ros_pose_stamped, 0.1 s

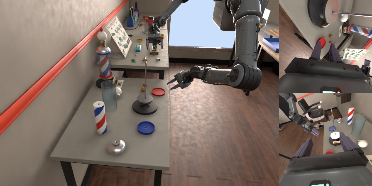R 438 -123 330, -8 95 -31, 99 6 -9, 90. L 318 113 164, 65 -37 -67, 56 -35 75, 30. Base. Camera 402 1251 822, 9 -84 -54, -99 -11 0
right_pose: {position: {x: 0.4382, y: -0.1231, z: 0.3301}, orientation: {x: -0.574, y: -0.570, z: -0.378, w: 0.451}}
right_gripper: {position: 0.0896}
left_pose: {position: {x: 0.3176, y: 0.1128, z: 0.1642}, orientation: {x: 0.796, y: 0.447, z: 0.210, w: 0.351}}
left_gripper: {position: 0.0298}
base: {forward: 0.0000, left: 0.0000, turn_left: 0.000}

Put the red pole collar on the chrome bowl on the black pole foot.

right_pose: {position: {x: 0.4383, y: -0.1234, z: 0.3302}, orientation: {x: -0.574, y: -0.570, z: -0.378, w: 0.451}}
left_pose: {position: {x: 0.3355, y: 0.0785, z: 0.1603}, orientation: {x: 0.862, y: 0.311, z: 0.254, w: 0.308}}
